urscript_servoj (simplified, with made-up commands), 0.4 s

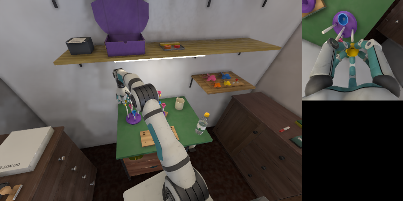R joints -4 51 55 0 74 -50, 761 55 1042, 0 0 -100, 59 81 0, 30, tips 0 -24 146, 21 -7 145, 13 18 145, -14 19 146, -22 -8 146. Torso joints 714. Base. Camera 21 152 1669, 69 -31 -66, -42 -91 0
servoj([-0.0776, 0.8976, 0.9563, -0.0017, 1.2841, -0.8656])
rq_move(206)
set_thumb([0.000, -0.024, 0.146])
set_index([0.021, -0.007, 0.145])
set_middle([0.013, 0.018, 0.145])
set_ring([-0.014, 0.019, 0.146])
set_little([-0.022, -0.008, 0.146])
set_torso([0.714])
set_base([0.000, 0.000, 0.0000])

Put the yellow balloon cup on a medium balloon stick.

servoj([-0.0764, 0.8998, 0.9629, -0.0018, 1.2724, -0.8675])
rq_move(230)
set_thumb([0.000, -0.016, 0.142])
set_index([0.013, -0.003, 0.141])
set_middle([0.009, 0.009, 0.141])
set_ring([-0.010, 0.009, 0.142])
set_little([-0.011, -0.004, 0.141])
